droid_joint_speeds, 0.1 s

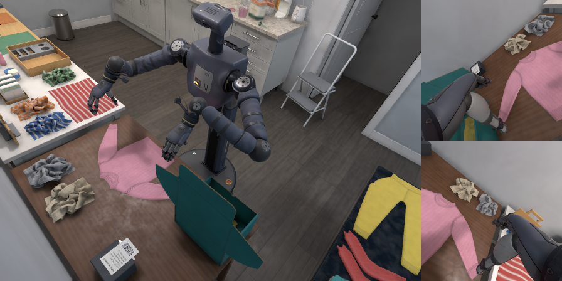R joints 47 44 -30 116 44 -98 39, 546 -250 229, 0 0 -100, 100 0 0, 96, tips 15 -12 123, 21 105 125, 4 106 125, -13 107 122, -28 104 102. L joints 63 53 -51 131 53 -98 62, 474 198 243, 0 0 -100, -100 0 0, 96, tips 15 12 123, 21 -106 124, 4 -106 125, -12 -107 122, -28 -104 102. Torso joints 703. Base. Camera 958 757 1057, -56 -43 -71, -69 72 11

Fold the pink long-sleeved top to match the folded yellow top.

[0.00, -0.08, -0.08, -0.11, -0.06, 0.11, -0.08, 0.00, 0.000, 0.035, 0.005, -0.001, -0.042, 0.007, 0.000, -0.040, 0.000, 0.000, -0.035, 0.000, 0.000, -0.025, 0.015, -0.02, -0.15, -0.10, -0.17, -0.15, 0.07, -0.07, 0.00, 0.000, -0.035, 0.005, 0.000, 0.035, 0.005, 0.000, 0.040, 0.000, 0.000, 0.040, 0.000, 0.000, 0.025, 0.015, -0.001, 0.000, 0.000, 0.01]
